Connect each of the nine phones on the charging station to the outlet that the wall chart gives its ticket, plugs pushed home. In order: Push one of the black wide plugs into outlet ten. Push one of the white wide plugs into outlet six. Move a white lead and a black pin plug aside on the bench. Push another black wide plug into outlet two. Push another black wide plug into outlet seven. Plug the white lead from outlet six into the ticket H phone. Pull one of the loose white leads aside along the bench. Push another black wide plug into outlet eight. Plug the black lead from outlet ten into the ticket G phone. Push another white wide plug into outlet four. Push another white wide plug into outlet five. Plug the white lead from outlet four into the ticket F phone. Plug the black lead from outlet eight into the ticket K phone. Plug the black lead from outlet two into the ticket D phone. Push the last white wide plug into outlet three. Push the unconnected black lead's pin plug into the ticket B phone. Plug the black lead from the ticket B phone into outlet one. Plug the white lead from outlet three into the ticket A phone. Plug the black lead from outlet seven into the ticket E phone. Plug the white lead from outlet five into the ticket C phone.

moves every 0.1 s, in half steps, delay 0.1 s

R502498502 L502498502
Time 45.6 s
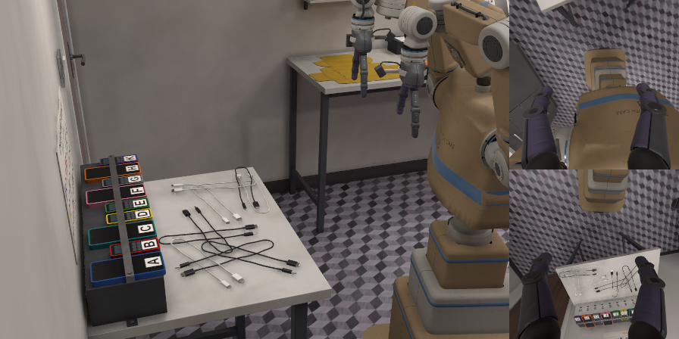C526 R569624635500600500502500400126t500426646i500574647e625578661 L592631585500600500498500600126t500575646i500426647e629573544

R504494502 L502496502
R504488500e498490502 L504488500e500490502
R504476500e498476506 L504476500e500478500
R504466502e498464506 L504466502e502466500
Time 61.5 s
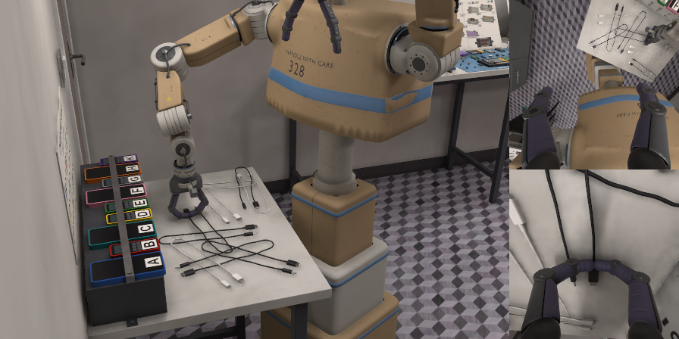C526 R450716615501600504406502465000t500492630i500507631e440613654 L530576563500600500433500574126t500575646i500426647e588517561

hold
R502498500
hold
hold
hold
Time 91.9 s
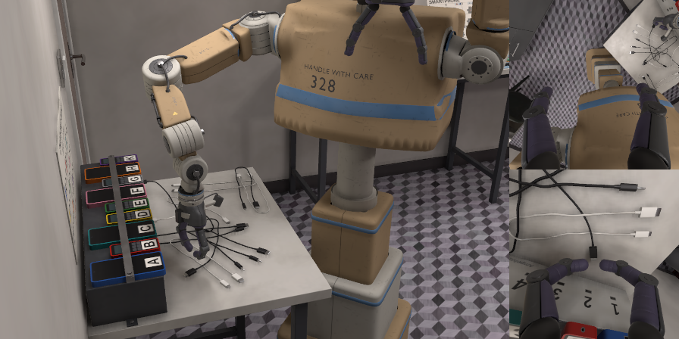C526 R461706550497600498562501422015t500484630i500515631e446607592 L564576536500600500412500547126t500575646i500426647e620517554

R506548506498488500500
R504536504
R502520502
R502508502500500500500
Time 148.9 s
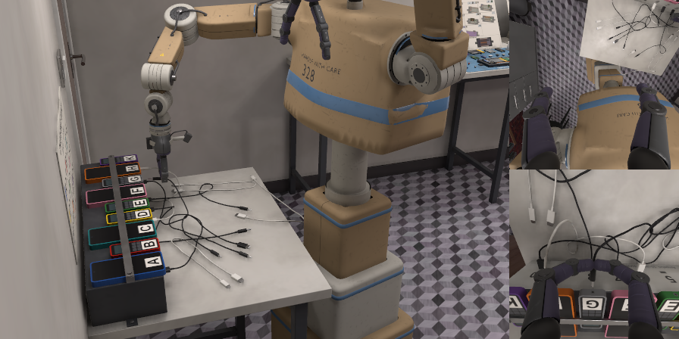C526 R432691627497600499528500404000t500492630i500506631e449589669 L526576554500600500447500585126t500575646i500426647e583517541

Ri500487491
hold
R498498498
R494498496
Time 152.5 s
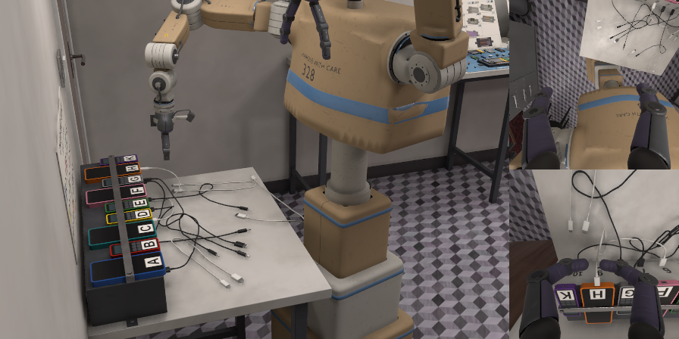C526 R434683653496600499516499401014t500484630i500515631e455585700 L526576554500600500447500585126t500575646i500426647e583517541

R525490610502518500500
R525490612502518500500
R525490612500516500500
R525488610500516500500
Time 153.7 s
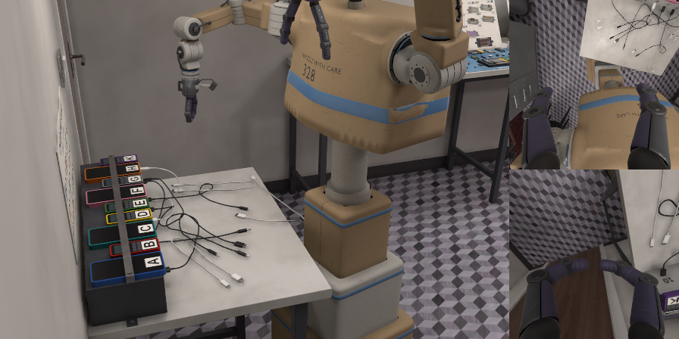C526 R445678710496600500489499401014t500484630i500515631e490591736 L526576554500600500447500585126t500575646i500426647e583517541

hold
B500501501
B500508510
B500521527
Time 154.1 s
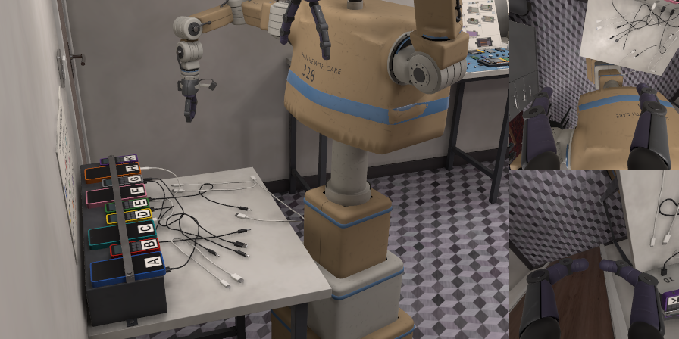C526 R445678709496600500490500401014t500484630i500515631e489591734 L526576554500600500447500585126t500575646i500426647e585517540

B500534543
B500542554
B499546559
B499543555
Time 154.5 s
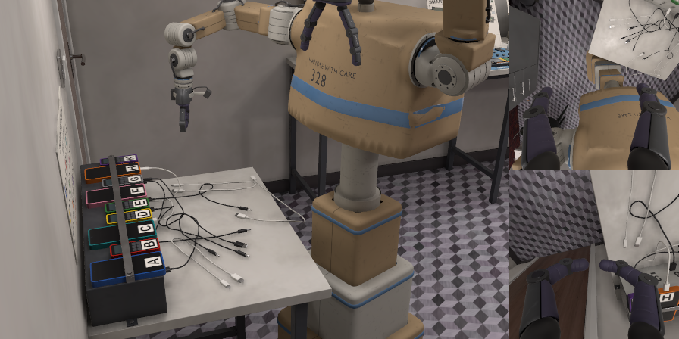C526 R442677678496600500503500400014t500484630i500515631e481591707 L544576535500600501436500577126t500575646i500426647e606517529

R500502510 B500536546
B500523529
hold
hold
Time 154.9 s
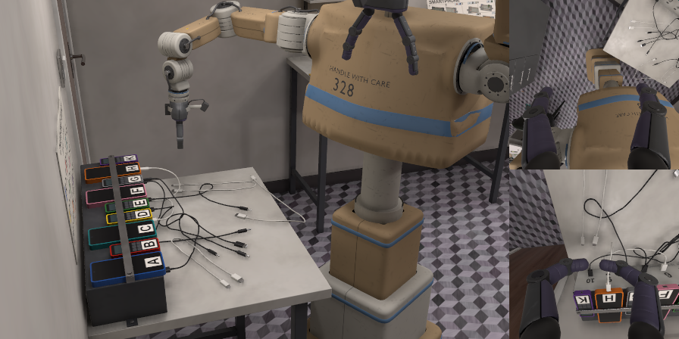C526 R442677654496600500515500401014t500484630i500515631e479591691 L561576523500600501428499569126t500575646i500426647e618517526

hold
hold
hold
hold
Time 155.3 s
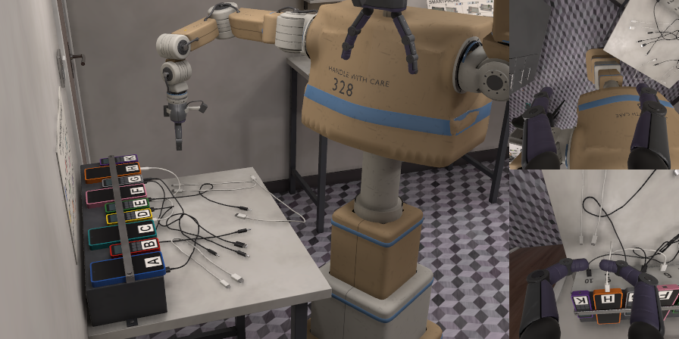C526 R441678655496600499515500401014t500484630i500515631e479591691 L559576524500600500428500569126t500575646i500426647e618517525

hold
hold
R510502506 L502498502
R518504508
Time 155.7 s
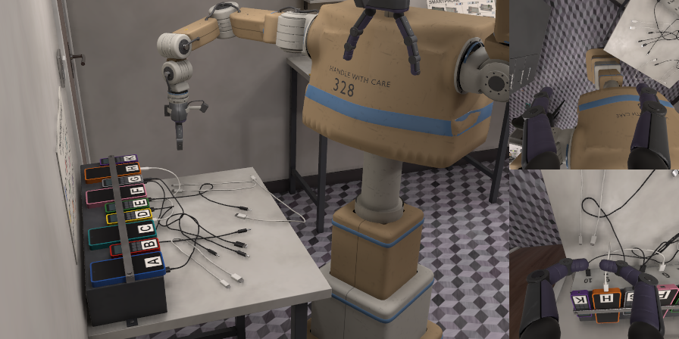C526 R442678655496600499515500401014t500484630i500515631e479591691 L559576524500600500428500569126t500575646i500426647e618517525

R518498510
R512498508e502494504
R494532502
R480574496
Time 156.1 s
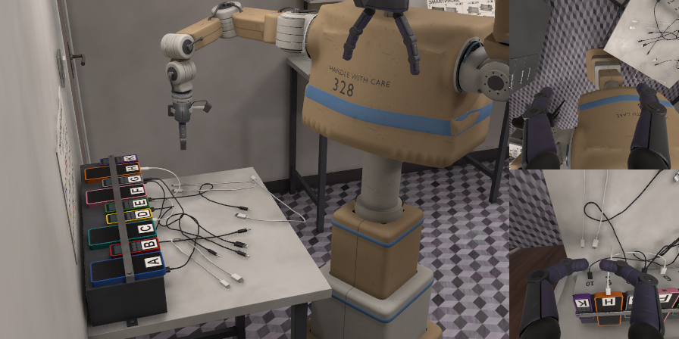C526 R444680656496600499515500401014t500484630i500515631e480591692 L560576524500600500428500569126t500575646i500426647e618517525

R478588494
R484578496500500500500
R494558498
R500540500
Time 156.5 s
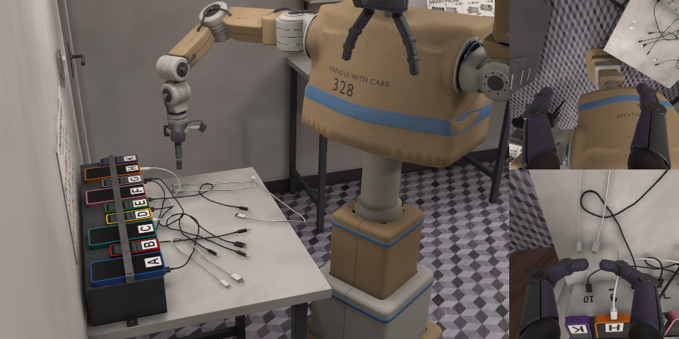C526 R439698655497600500515500401014t500484630i500515631e471592683 L559576524500600500428500569126t500575646i500426647e618517525

R502520502
hold
hold
hold
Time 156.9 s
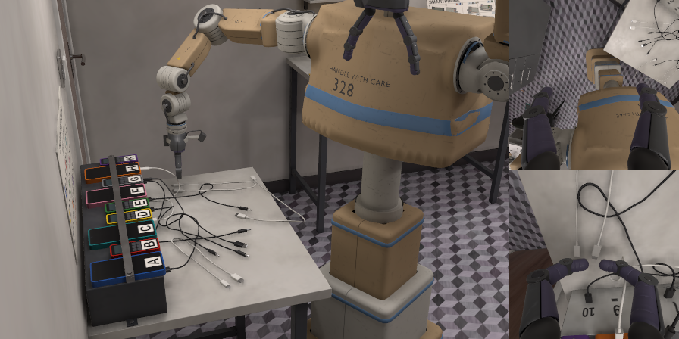C526 R439702655497600499514500401014t500484630i500515631e470593682 L560576524500600500428500569126t500575646i500426647e618517525

hold
R504496498
R504496496
hold
hold
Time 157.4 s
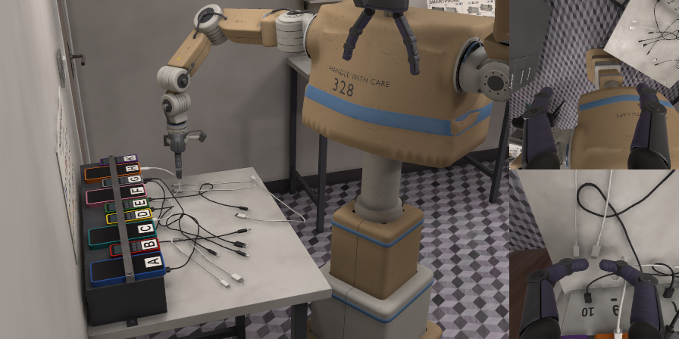C526 R439702655497600499514500401014t500484630i500515631e470593682 L560576524500600500428500569126t500575646i500426647e618517525

hold
R512520498500496500500
R522542496500492500500
R520550496500492502500
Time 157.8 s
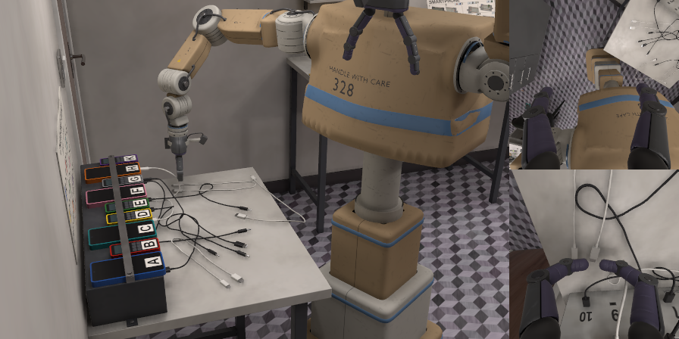C526 R441707654497600499517500402014t500484630i500515631e468594680 L560576524500600500428500569126t500575646i500426647e618517525

R512548498500494502500
R508536500500496500500
R504520500
R504508500
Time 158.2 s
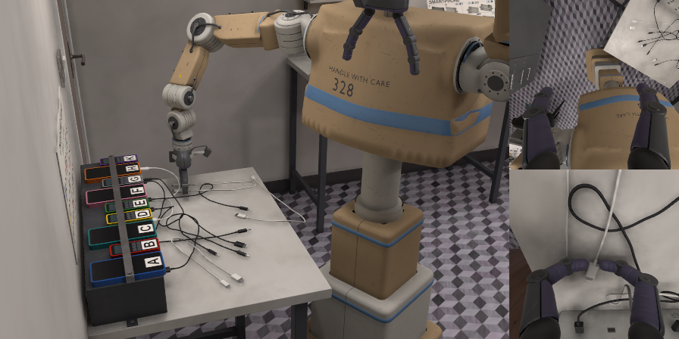C526 R443716654497600499521500402014t500484630i500515631e465597675 L559576524500600500428500569126t500575646i500426647e618517525

hold
R502496500
Rt500506500i500495500
hold
Ri500495500
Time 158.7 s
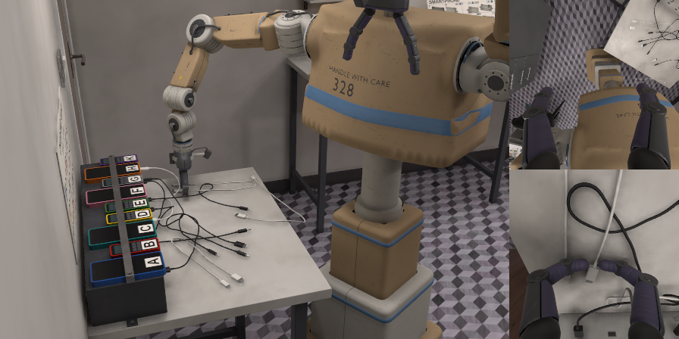C526 R443716654497600499520500402010t500487630i500513631e465597674 L560576524500600500428500569126t500575646i500426647e618517525

Rt500504500i500494500
Rt500503500i500494500
Rt500504500i500494500
Rt500500499i500498499
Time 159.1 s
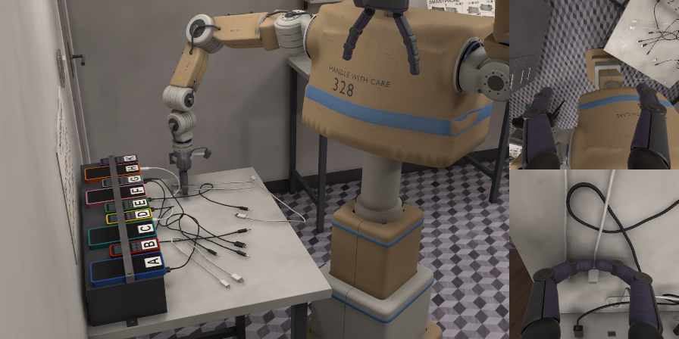C526 R443716654497600499520500402000t500491631i500508632e465597674 L560576524500600500428500569126t500575646i500426647e618517525

Rt500504497i500493496
hold
hold
hold
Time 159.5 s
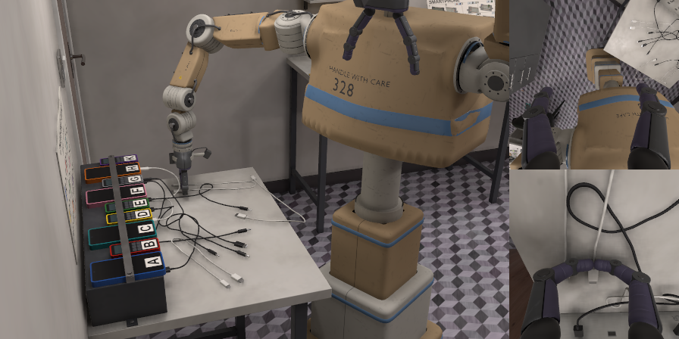C526 R443716654497600499520500402000t500492630i500507631e465597674 L559576524500600500428500569126t500575646i500426647e618517525

R518474498
R536450496
R550436482500498500500
R560432464
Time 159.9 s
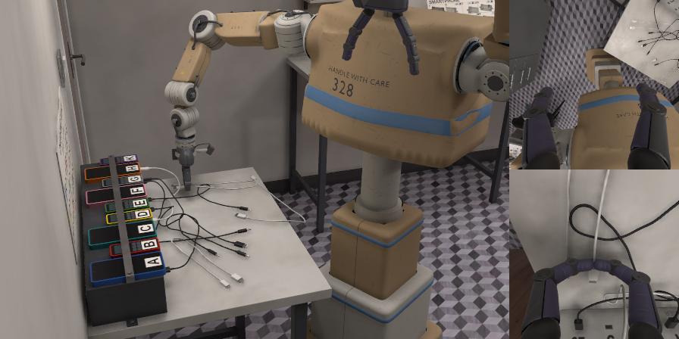C526 R447709654497600499520500402000t500492630i500507631e470593682 L559576524500600500428500569126t500575646i500426647e618517525

R558444438500498500500
R551462416502496500500
R543476404
R539484398500498498500
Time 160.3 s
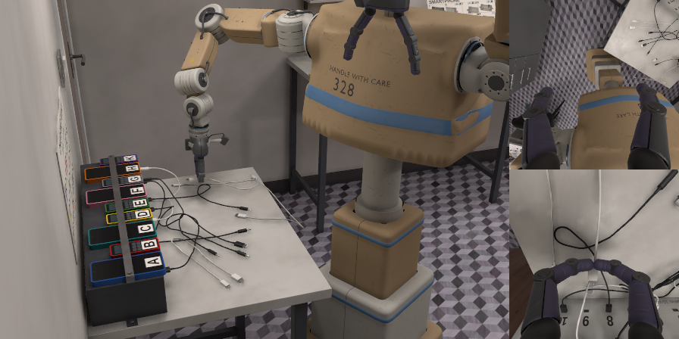C526 R459699639496600500523501403000t500492630i500507631e467593678 L560576524500600500428500569126t500575646i500426647e618517525

R535488398500498498500
R531490398500498500500
R525494394498498500500
R519498394500496500500
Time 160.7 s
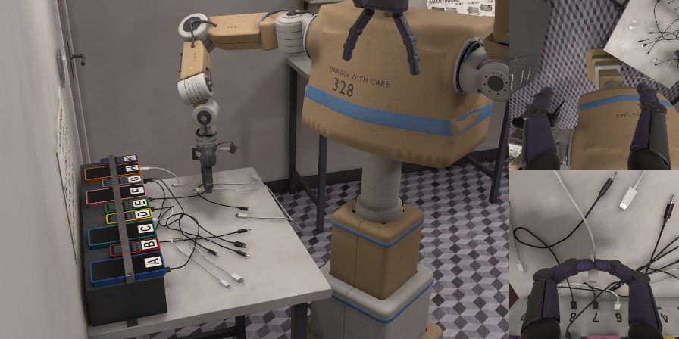C526 R465697617496600500524501403000t500492630i500507631e457597658 L559576524500600500428500569126t500575646i500426647e618517525

R511500394
R503504392500498500500
R493506396498498500500
R483508400498498500500
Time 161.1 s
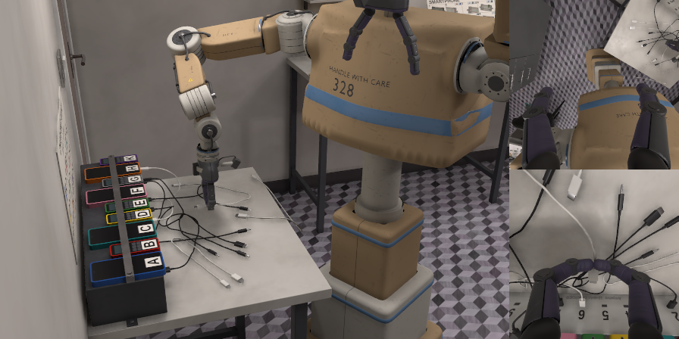C526 R466699594497600500526501403000t500492630i500507631e455601634 L559576523500600500428500569126t500575646i500426647e618517526

R463514408498496500500
R445518420
R434522442
R434526462
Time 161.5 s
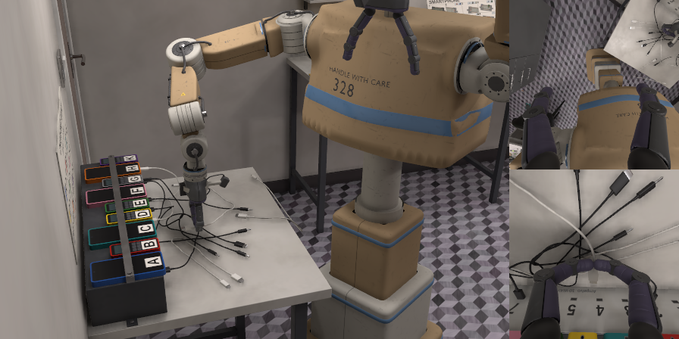C526 R457703575497600499528500404000t500492630i500507631e457604619 L559576523500600500428500569126t500575646i500426647e618517526

R448524476
R466518490
R484508498
R496500500
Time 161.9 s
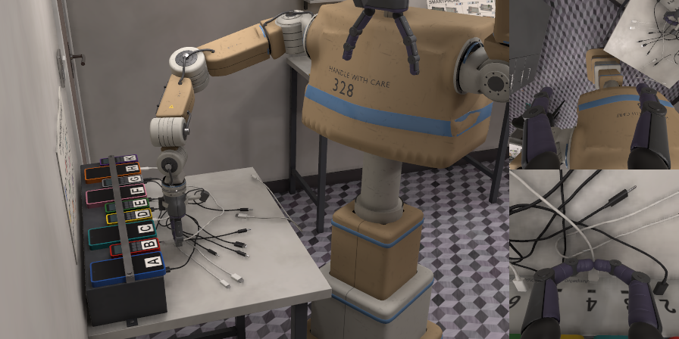C526 R447708570497600499528500404000t500492630i500507631e459607613 L559576524500600500428500569126t500575646i500426647e618517526

hold
R502498500500500502500
hold
R504496502504500502500
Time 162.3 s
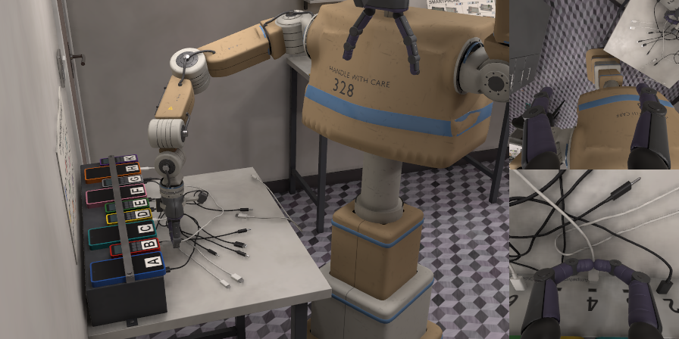C526 R446708570496600499528500404000t500492630i500507631e460607613 L560576524500600500428500569126t500575646i500426647e618517526

R504492502510500504500
R500490500512500504500
R496492498512500504500
R492492500510500502500
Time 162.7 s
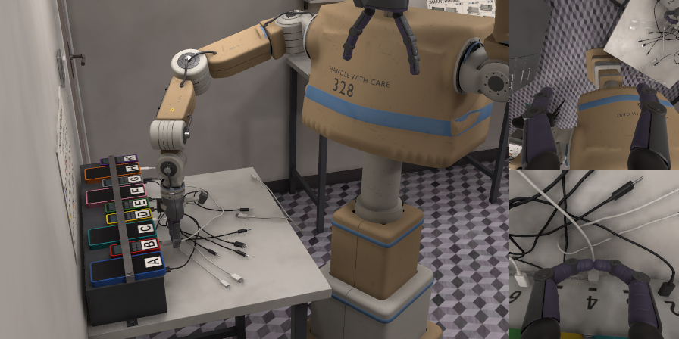C526 R446708570494600506528507404000t500492630i500507631e462606608 L560576524500600500428500569126t500575646i500426647e618517526

R492494498506500502500
R494494498
R496496500
R494496498
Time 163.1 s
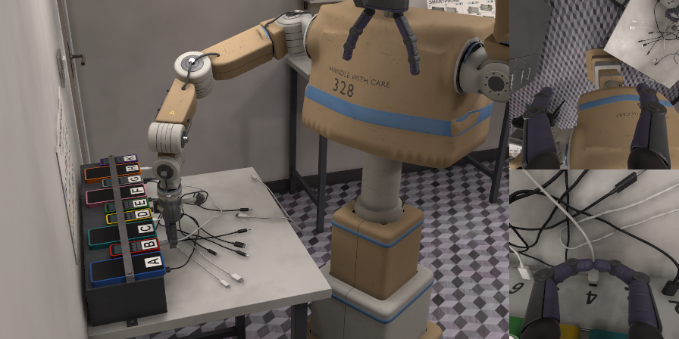C526 R444707570493599509528511404000t500492630i500507631e463606605 L560576523500600500428500569126t500575646i500426647e618517526

R494498498
R494496498
R494496498
R492496496
